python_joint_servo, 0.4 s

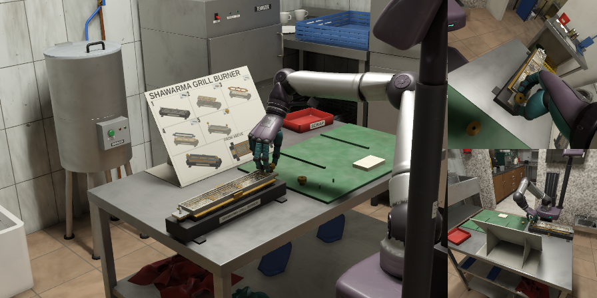R joints 47 50 68 71 -8 87 -92, 539 3 92, 0 1 -100, -26 97 1, 31, tips 15 24 124, 24 70 125, 7 70 125, -10 39 64, -21 39 59. Torso joints 479. Base. Camera -659 1035 751, 75 -55 -36, -60 -80 -5
arm.servo_j([0.815, 0.870, 1.195, 1.240, -0.141, 1.522, -1.602])
arm.gripper.move(0.031)
arm.move_thumb(0.015, 0.024, 0.124)
arm.move_index(0.024, 0.070, 0.125)
arm.move_middle(0.007, 0.070, 0.125)
arm.move_ring(-0.010, 0.039, 0.064)
arm.move_little(-0.021, 0.039, 0.059)
torso.move(0.479)
base.move(0.000, 0.000, 0.000)

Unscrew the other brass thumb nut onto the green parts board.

arm.servo_j([1.041, 0.520, 1.119, 1.641, 0.074, 0.868, -1.015])
arm.move_ring(-0.010, 0.040, 0.066)
arm.move_little(-0.022, 0.039, 0.060)
